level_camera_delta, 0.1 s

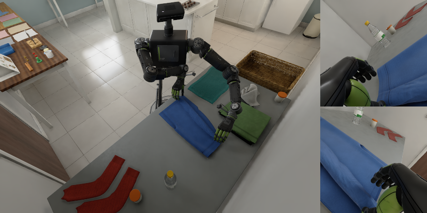R 100 970 878, 10 95 -29, -58 -18 -79, 55, tips 15 12 125, 21 82 125, 4 82 125, -12 82 121, -27 84 110. L 318 969 503, -25 86 -45, 60 50 63, 55, tips 15 -12 124, 21 -82 125, 4 -82 125, -13 -82 121, -28 -84 109. Base. Camera 1822, -5 78 63, 100 6 0

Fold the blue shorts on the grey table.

R499495496503500499501t500499500i500500500m500500500r500499500l500499500 L494493507506500496501t500500500i500500500m500500500r500500500l500500500 B500500500
